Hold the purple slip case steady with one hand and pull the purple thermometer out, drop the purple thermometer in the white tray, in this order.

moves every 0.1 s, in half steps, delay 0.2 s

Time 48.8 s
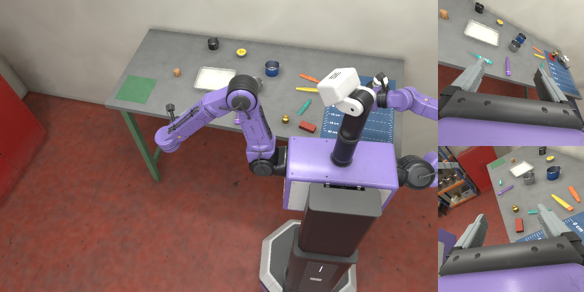C555 R589774492416537539547515587094e703753416 L450772479539537584591470471094e496701438

B500500591
B500500592
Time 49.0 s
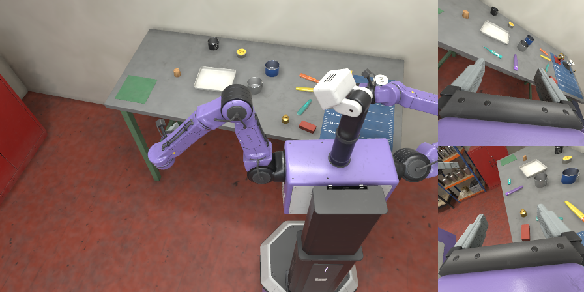C555 R578774494412537528536515592094e700753432 L441772464529537588594470482094e492701429

B500500592
B500500591
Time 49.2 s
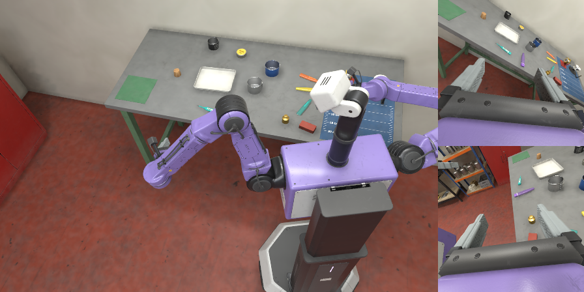C555 R566774494409537517524515596094e695753448 L433772447518537591595470494094e488701419

B500500590
B500500588
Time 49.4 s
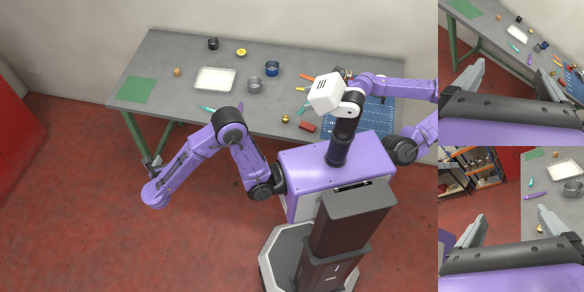C555 R553774493407537505512515598094e687753463 L428772430506537593595470506094e486701409

B500500585
B500500580
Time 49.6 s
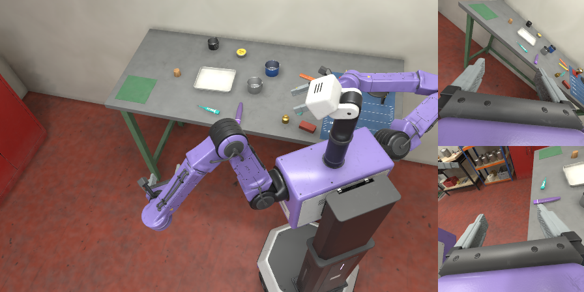C555 R542774490407537494499515599094e678753477 L425772412495537593594470517094e485701398

B500500575
B500500569
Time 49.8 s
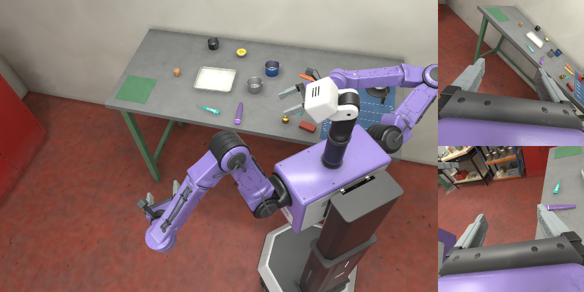C555 R531774486409537483488515598094e668753489 L424772395484537592591470528094e486701388

B500500563
L501500502 B500500557
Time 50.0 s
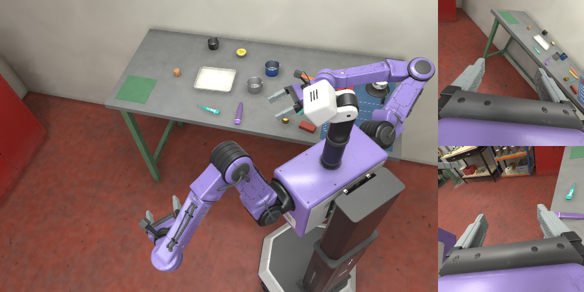C555 R522774482411537474478515596094e657753499 L425772380475537590588470537094e487701379

B500500550
B500500542
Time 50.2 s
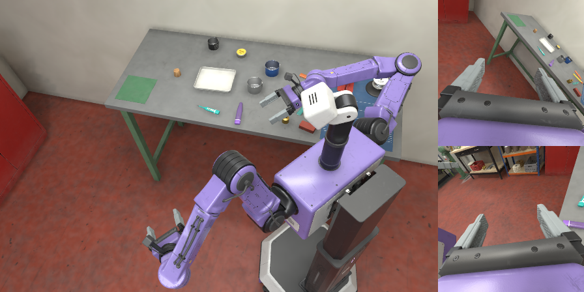C555 R515774477413537467470515594094e648753507 L427772368467537587584470545094e489701372

B500500533
B500500525
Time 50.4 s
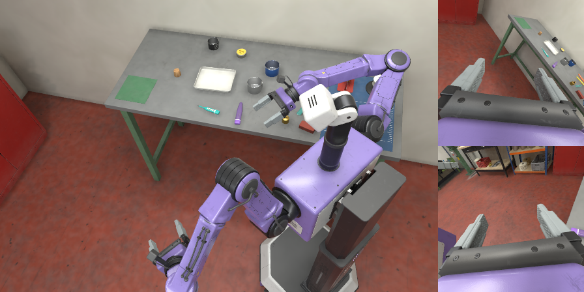C555 R510774473416537461464515592094e640753512 L430772358461537585581470550094e491701366

R503500501 L499500503 B500500516
R504500503 L500500504
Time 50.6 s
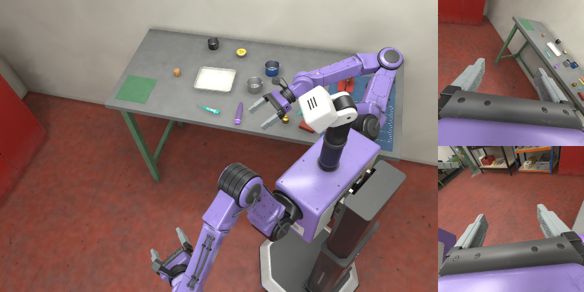C555 R507774470418537457460515590094e634753515 L432772352458537583579470554094e493701362

hold
hold
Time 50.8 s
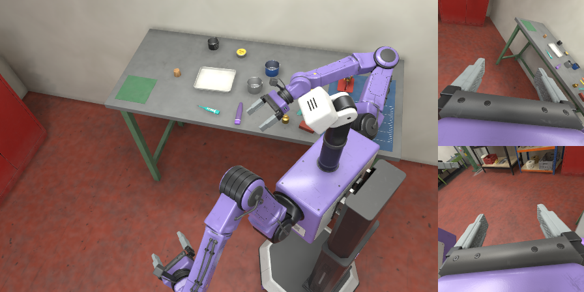C555 R505774469419537455458515589094e631753517 L432772349456537582578470555094e494701360

hold
hold
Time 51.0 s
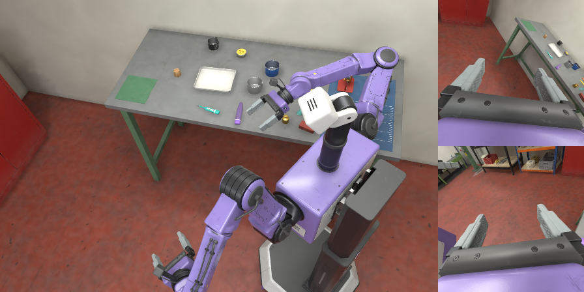C555 R505774469419537455458515589094e631754517 L432772350456537582578470555094e494701360

hold
R498504505502498499462 L497520512501502502462e472508511
R497508512505496497500 L495544527502504504500e442520523
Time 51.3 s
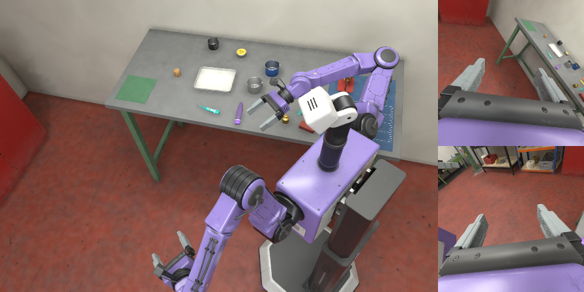C555 R506774470419537455458515589094e631754517 L432772350456537582578470555094e494701360

R493514523509492496500 L491576551503506507500e406538539
R489520532514490493500 L489600570504508509500e393550541
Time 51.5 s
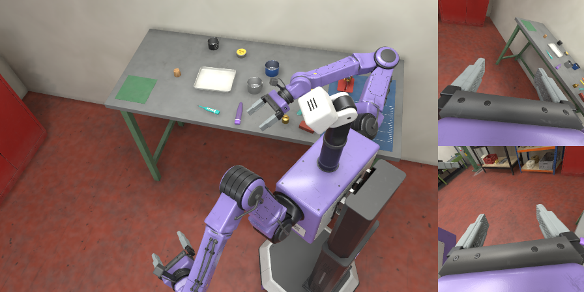C555 R506774470419537455458515589077e631754517 L432773350456537582578470555092e493701361

R486526540516488492500 L491614587503510512500e397554534
R486528545518486491500 L494618598504510513500e409556524
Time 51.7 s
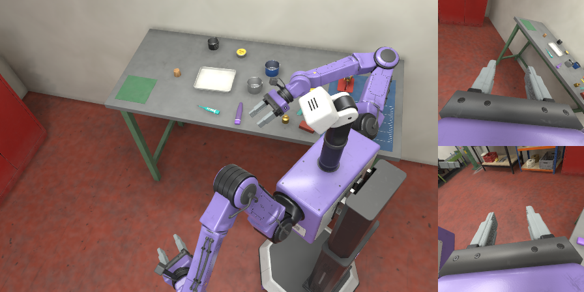C555 R505775471419539455457513589056e631754517 L432777353457535583579471554056e487703363

R487528546518484491500 L501614608504512513500e423552519
R486528549520484490500 L507608616502512514500e436550515
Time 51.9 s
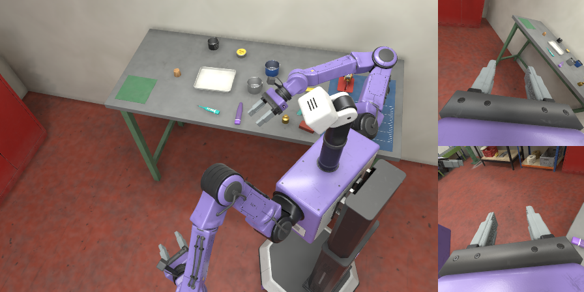C555 R504777474422542454454510588056e629754518 L431786359458533584581472551056e479708366

R485530552520482490500 L512598625502512514500
R484530554522482490500 L518588634501514515500
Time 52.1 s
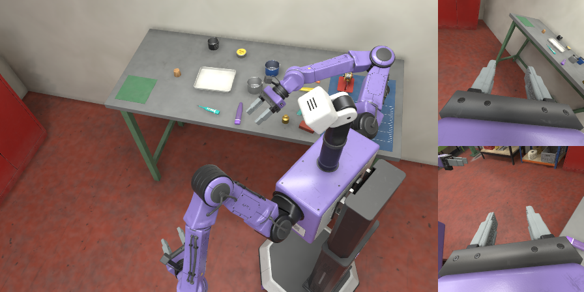C555 R503779477425546453451507587056e627754519 L431794367459531586584475549056e473712368

R485532556522480490500 L523576640500514513500e465536539
R484532559522480490500 L530566645498514514500e473534551
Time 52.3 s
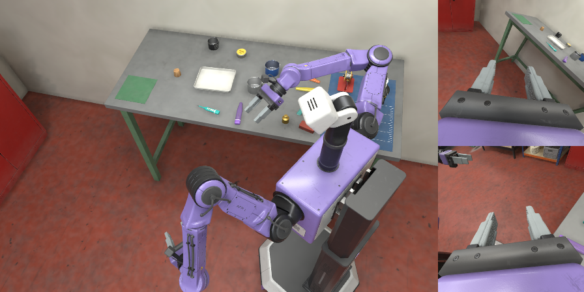C555 R502781481428550453447504585056e625753519 L431803376461528588586477546056e468715369

R485532561520480490500 L535556650497514512500e483524548
R483532561520480490500 L541546654497516512500e493514537
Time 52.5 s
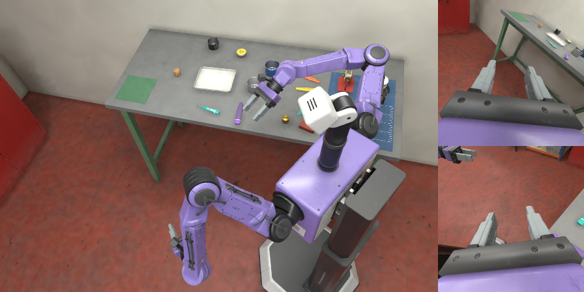C555 R501784485432555452443501582056e622752520 L433809387463526589589481542056e465718371

R485532561520480490500 L543536654494516512500e502504523
R484532559520478490500 L549524656494518512500e508498521
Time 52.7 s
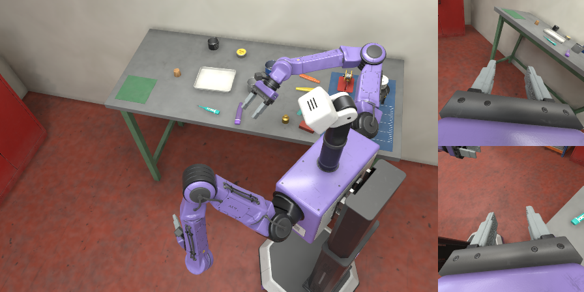C555 R500786490436560451439498579056e619751521 L435814398465525590591484539056e463721375

R484532559520478490500 L552514655493518512500e512492516
R484532559520478490500 L555508656492518511500e514492520
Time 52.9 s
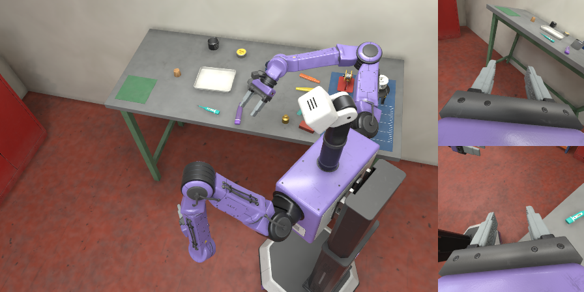C555 R499789495440563451434496575056e616751522 L438817409468525591592487536056e463722377

R484532559518478491500 L559500656491518509500e515490517
R486532558517478490500 L561494655491518509500e522488532
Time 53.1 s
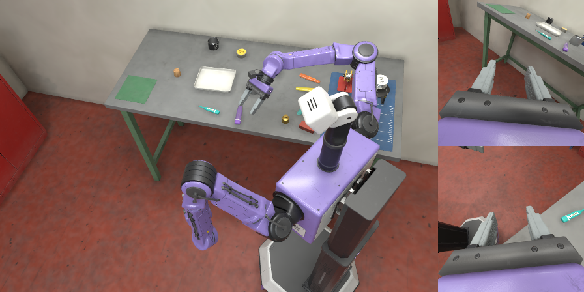C555 R498791499445567451430494571056e612750522 L442819421471525592594491532056e463721379

R486530558517476490500 L563488654491520509500e535484550
R487532555517476490500 L564486651490520507500e549482570
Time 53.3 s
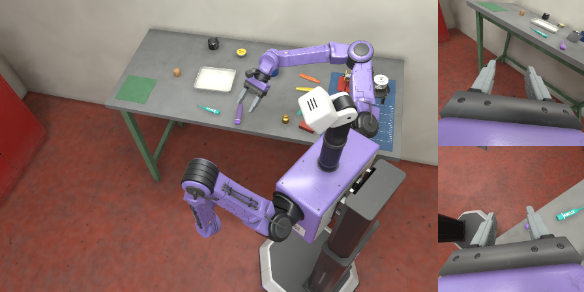C555 R496794504449571451426493566056e608749522 L446819433474527593596494528056e464721380

R487532555515476490500 L568482651487520506500e564478578
R487534555515476490500 L570480650487522506500e573478578
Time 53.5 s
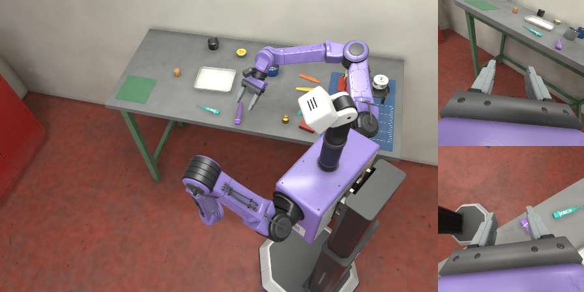C555 R495796508454575451421492561056e603749523 L451819444478528593597497524056e466720383

R487536555515474490500 L574478649487522504500e580478575
R487536555515472490500 L575478646485524505500e582482569
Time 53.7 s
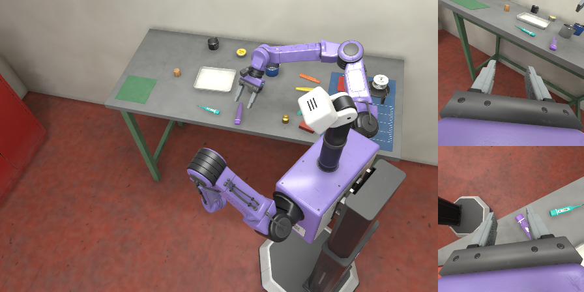C555 R494798512460578452417492556056e599748523 L456818456482530594598499519056e470719388

R487538555516472488500 L577476645484524503500e584486564
R487540555516472488500 L577478645481524502500
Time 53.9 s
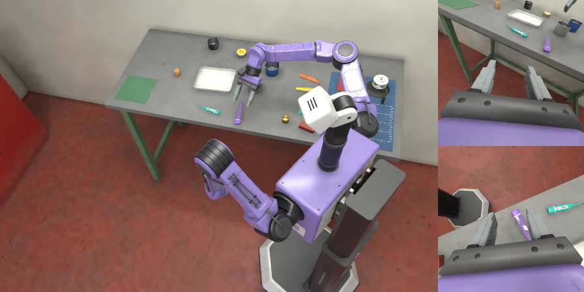C555 R494801517465581452414492550056e594748522 L461817467487533593599501513056e475717394

R488542554515470486500 L579482642480526501500
R489542552514470487500 L578486634480528501500
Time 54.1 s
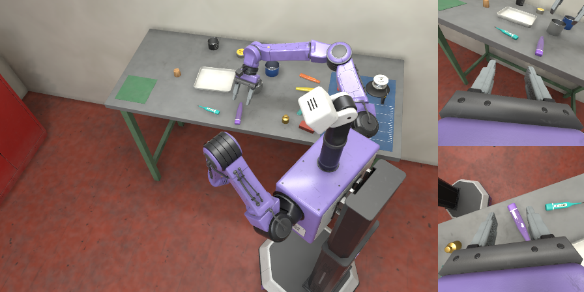C555 R493804521471583453410493543056e588749522 L467815478493537593600502507056e482716399

R491540546512470488500 L572490616481526498500
R492536539511474490500 L561494599483524497500e513518531
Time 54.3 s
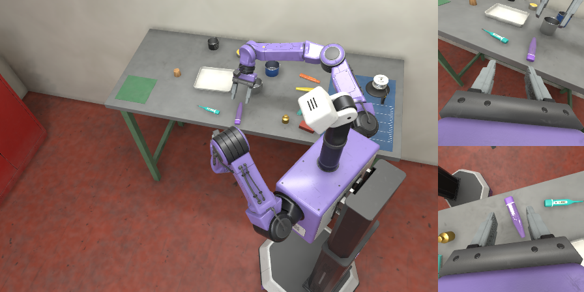C555 R492807525477586454407494536056e582749521 L473814488498541591600503501056e487716403

R494530529509478491500 L547498575486520498500e501520524
R496522520508484494500 L535500554488516499500
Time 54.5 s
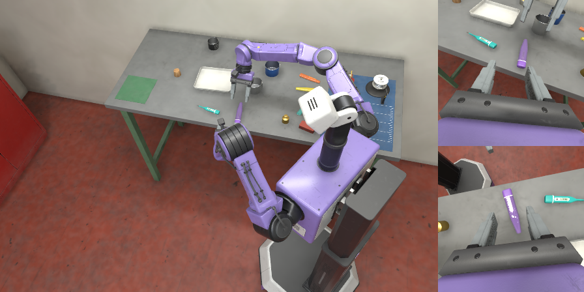C555 R491810529484588455404497528056e576751519 L479813498505546589600502493056e490717406

R497514512505490496500
L510500515
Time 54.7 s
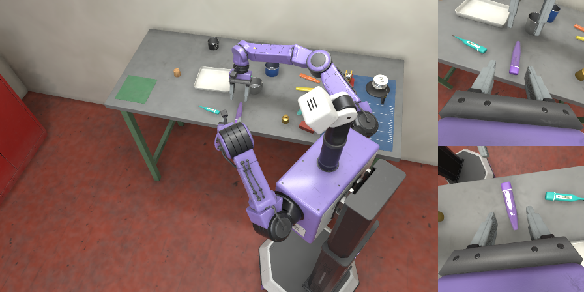C555 R491813532489590457402499521056e571753517 L483813505511550586599501487056e490719409

L503498505
hold
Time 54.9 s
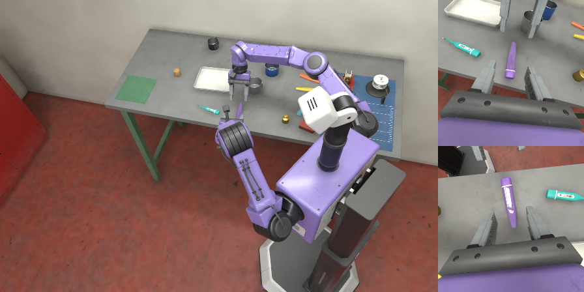C555 R490814533492590458402500518056e568754516 L486813508514552584599500484056e489720410

hold
hold
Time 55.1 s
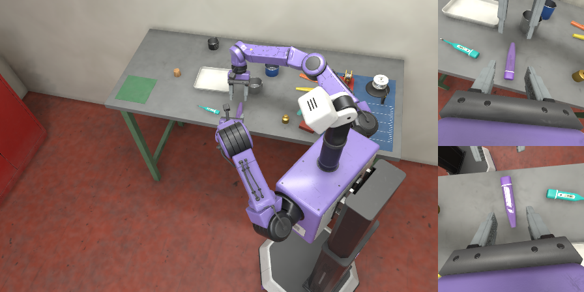C555 R490815533493590458401500517056e567754516 L486813509514552584599500483056e489720410

R501516488 L504516513
R499534476 L508534525e491530527
R500552469 L510552535e482546537
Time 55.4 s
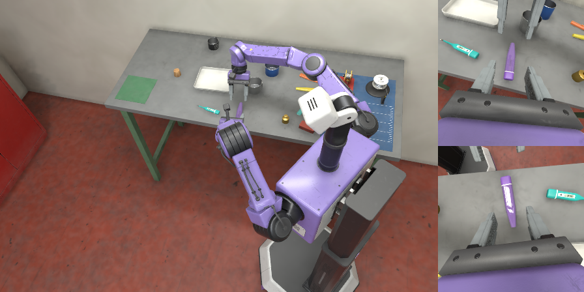C555 R490815533493590458401500517056e567754516 L486813509514552584599500483056e489720410

R499560470 L508560536e481552538
R499558476 L507558528e478550533
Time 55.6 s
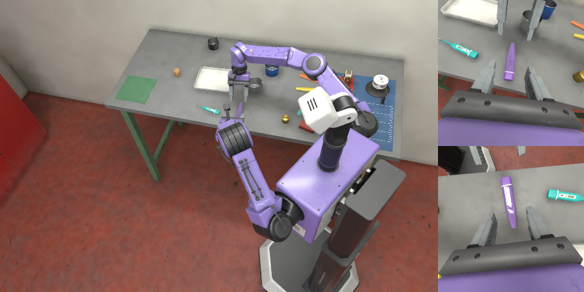C555 R490816532493591458401500517056e568754516 L487815510514552584599500483056e489722411

R499552480 L504552518e476546525
R500542487 L503540510e479536517
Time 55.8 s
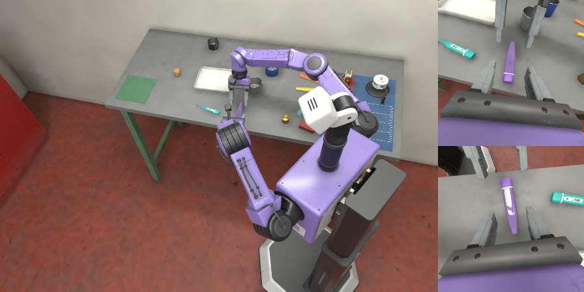C555 R490821530493591458401500517056e569755517 L488819513514552584599500483056e487725414

R500530491 L500530504
R500520496 L501518502
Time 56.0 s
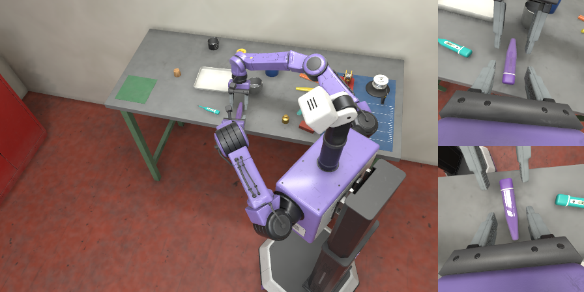C555 R490825528493591458401500517056e569757518 L488824515514552584599500483056e486729417

hold
hold
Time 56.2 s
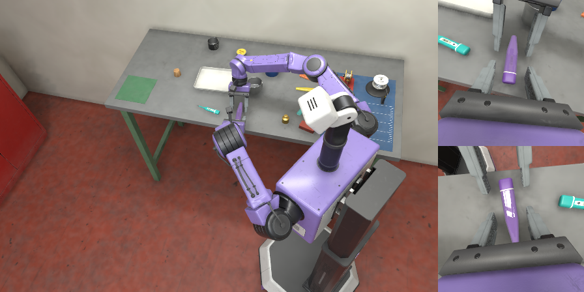C555 R490828527493591458401500517056e569758518 L488826515514552584599500483056e484732418

L500502500
hold
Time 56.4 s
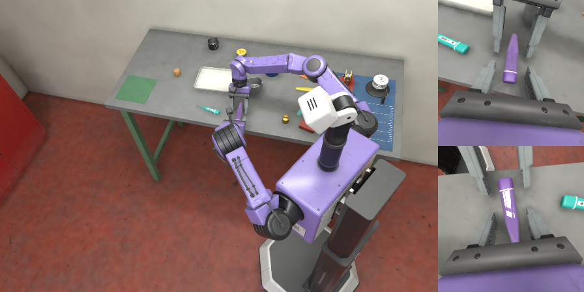C555 R490829527493590458401500517056e569759518 L488827516514552584599500483056e484732418

hold
R500500500500500500460 L500500500500500500460
R500498500500500500460 L500500500500500500460
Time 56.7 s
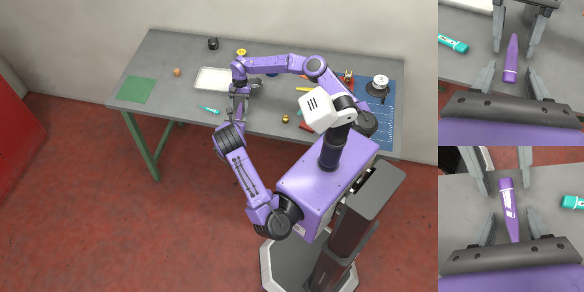C555 R490829527493590458401500517056e569759518 L488828516514552584599500483056e484733418

R500498500500500500460 L502500499500500500465
R500498500500500500473
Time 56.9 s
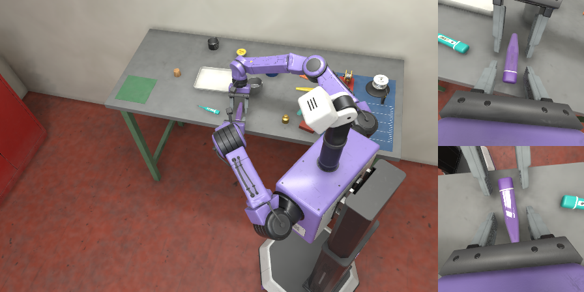C555 R490829527493590458401500517056e569759518 L488828516514552584599500483035e484733418

hold
hold
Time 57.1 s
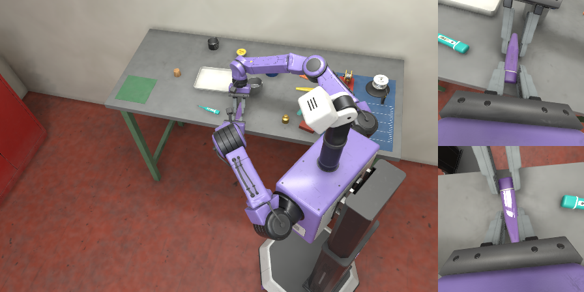C555 R490829527493590458401500517026e569759518 L488828516514552584599500483026e484733418

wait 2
L500500496
L498500483
L495500467
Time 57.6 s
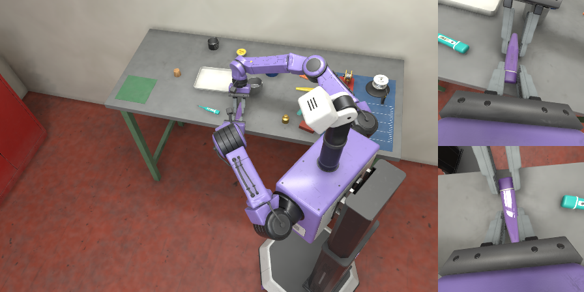C555 R490829527493591458401500517026e569759518 L488828516514552584599500484026e484733418

L492500446
L489500427
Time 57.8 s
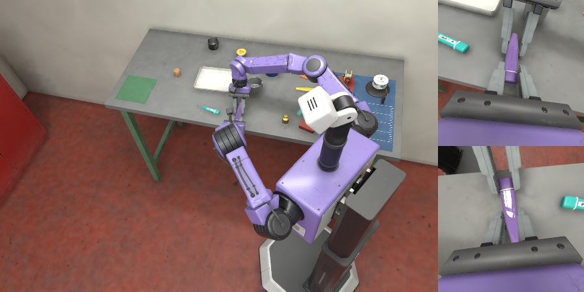C555 R490829527493590458401500517026e569759518 L488828515514552584599500484026e484732418

L485500409
L485500396
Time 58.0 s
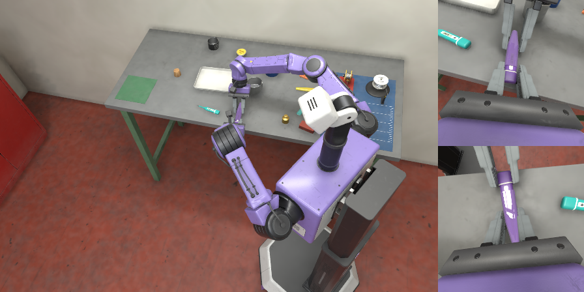C555 R490829527493590457401500517026e569759518 L487828511514552585599500484026e484731417

L483498386
L483492382
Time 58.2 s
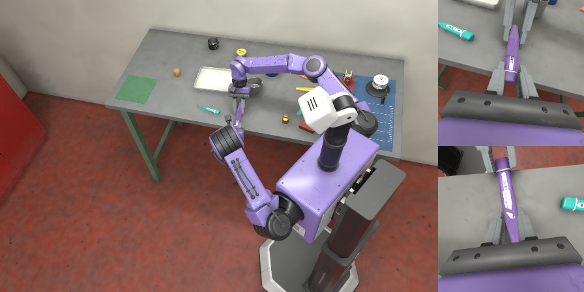C555 R490829526493590457401500517026e569759518 L486828505514551585599500483026e482729414

L486468402e491452435
L489446427e503446432
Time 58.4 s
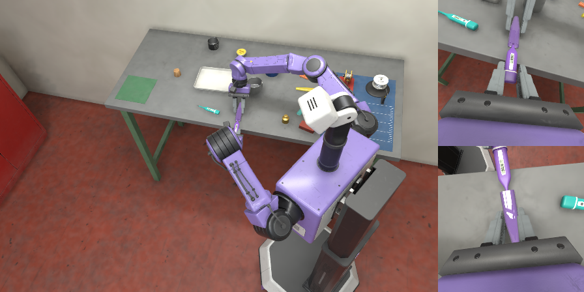C555 R490829527493590458401500517026e569759518 L485828496514552584599500484026e481726411

L493436459e511448439
L496444478e511458450
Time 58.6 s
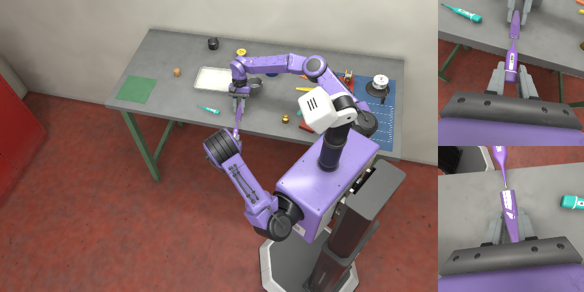C555 R490829527493590458401500517026e569759518 L483826488514552584599500484026e479723406

L500462491
L500480496
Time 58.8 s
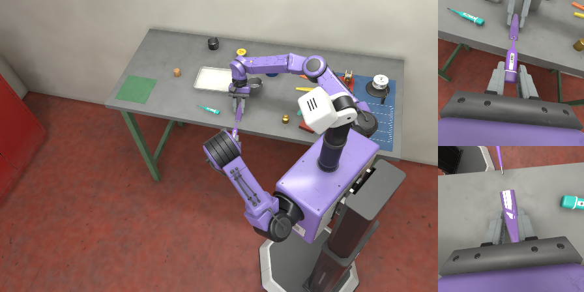C555 R490829527493590458401500517026e569759518 L483821485514552584599500483026e480719401

hold
hold
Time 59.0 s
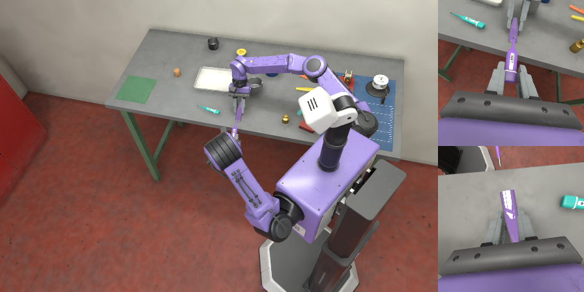C555 R490829527493590458401500517026e569759518 L483818484514552584599500483026e480716398

R500500500
hold
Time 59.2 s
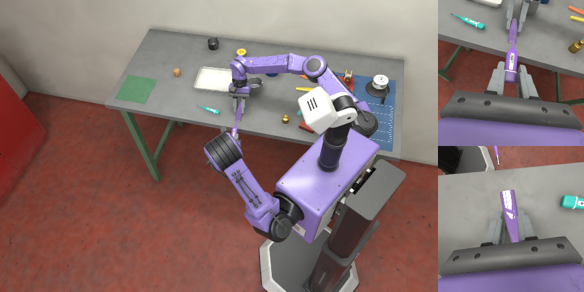C555 R490829527493590458401500517026e569759518 L483817484514552584599500483026e481715397

R500500500500500500530 L498498501
L493498503
L486496509500498500500
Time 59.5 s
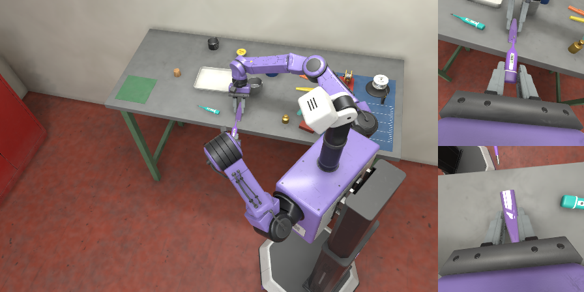C555 R490829527493590458401500517031e569759518 L483817484514552584599500483026e481715397

L479496512500496500500
R500498500 L470494517500494500500
